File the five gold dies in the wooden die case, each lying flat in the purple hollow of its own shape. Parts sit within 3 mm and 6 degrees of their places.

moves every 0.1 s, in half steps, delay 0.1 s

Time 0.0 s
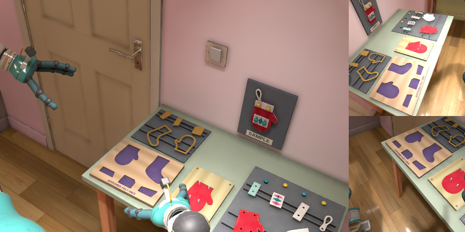C540 R496697394471561574591494541126t500425646i512574647m488574647e538716307 L424668474586550493484514402126t500575645i512426647m488426647e339706478

hold
B500501499
B499503495
B498507491
B497510486
B496513482
B495517477
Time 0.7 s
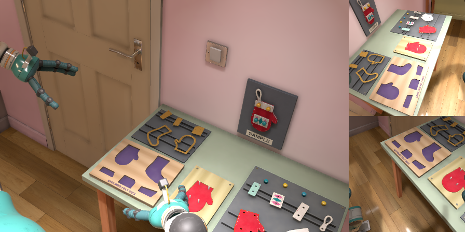C540 R494697393473561575592494538126t500425646i512574647m488574647e533716303 L425668475586550491481514403126t500575645i512426647m488426647e341706483

B494520473
B493523469
B493525466
B492527462
B492530459
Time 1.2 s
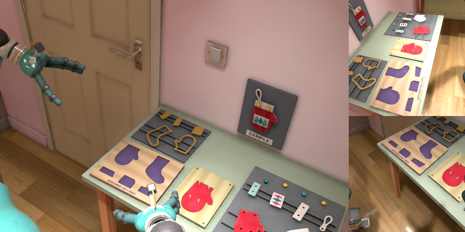C540 R489697390482561578596494527126t500425646i512574647m488574647e515716296 L429668479584550481470514406126t500575645i512426647m488426647e347706497

B491532456
B491534454
B490536451
B490537449
B490538448
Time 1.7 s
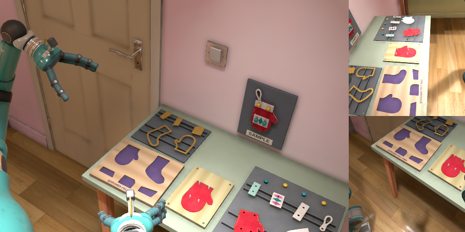C540 R479697385496561579599494510126t500425646i512574647m488574647e488716288 L436668484579551466454514412126t500575645i512426647m488426647e359706517

B490538448
B490539446
B490539446
B490539446
B489539447
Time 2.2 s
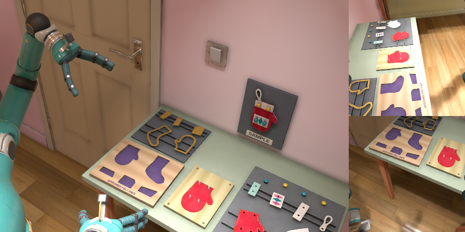C540 R468697383513561579599494489126t500425646i512574647m488574647e456716285 L446668488571551451437514424126t500575645i512426647m488426647e377706536

B489538449
B490537450
B491536451
B491534453
B491532456
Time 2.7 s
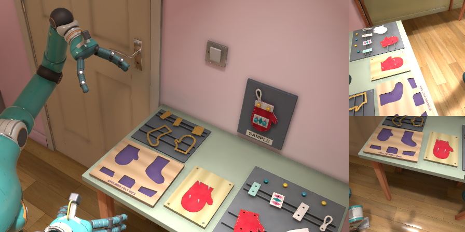C540 R456697382528561575595494470126t500425646i512574647m488574647e427716289 L455668490560551438423514437126t500575645i512426647m488426647e396706550

B492530459
B492528462
B493525465
B494522469
B494519473
